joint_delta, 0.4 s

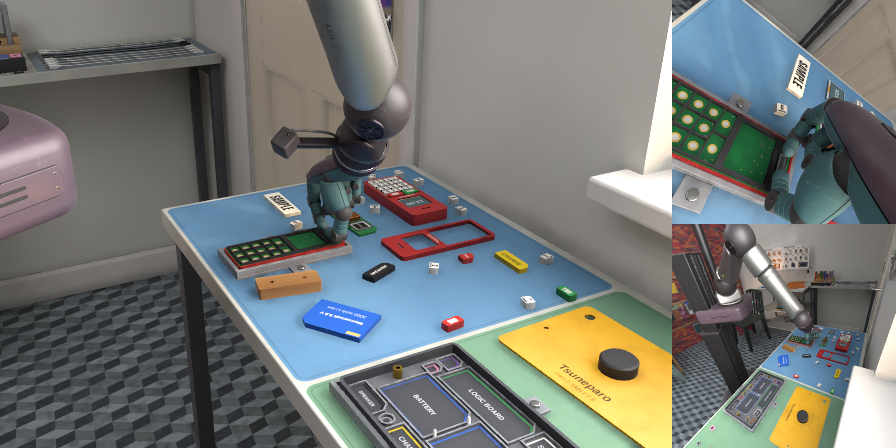R joints 49 63 24 96 32 30 -123, 497 -125 14, 0 0 -100, 56 83 0, 7, tips 18 31 107, 18 61 108, 7 45 63, -10 42 56, -22 41 51. Torso joints 746. Base. Camera -260 -647 450, 76 51 -41, 56 -83 0

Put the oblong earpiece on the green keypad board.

R500500500500500500500501t500499500i500501500m500500500r500500500l500500500 B500500500
